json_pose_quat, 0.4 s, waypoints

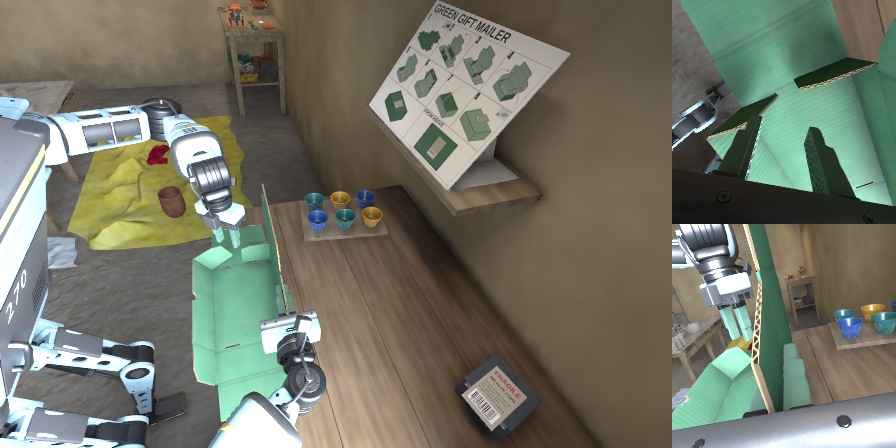R 546 -89 946, 3 100 0, 100 -3 1, 2. L 444 140 902, 2 -3 -100, 77 -64 3, 41. Base. Camera 494 -507 1553, 26 67 -69, 95 -31 6
{"right": {"position": [0.546, -0.089, 0.946], "rotation": [0.491, -0.504, -0.495, -0.510], "gripper": 0.002}, "left": {"position": [0.444, 0.140, 0.902], "rotation": [0.015, 0.906, 0.424, 0.002], "gripper": 0.041}, "base": [0.000, 0.000, 0.000]}

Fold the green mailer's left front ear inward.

{"right": {"position": [0.545, -0.089, 0.940], "rotation": [0.493, -0.506, -0.491, -0.509], "gripper": 0.000}, "left": {"position": [0.442, 0.148, 0.902], "rotation": [0.007, 0.833, 0.553, -0.002], "gripper": 0.059}}
